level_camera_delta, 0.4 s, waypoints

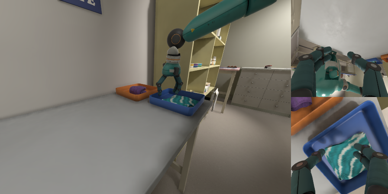R 118 146 484, -2 98 18, 95 -4 31, 73, tips 0 -46 146, 12 44 147, -12 44 147. L -499 4 44, 59 80 -9, 12 2 99, 40, tips 0 29 145, 12 -28 147, -12 -29 147. Base. Head -46 20. Camera 203, 0 34 94, 100 0 0

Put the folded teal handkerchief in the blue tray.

R503520500500505499503t500499500i500502500m500502500 L500501501500500499501t500500500i500499500m500500500 B500500500
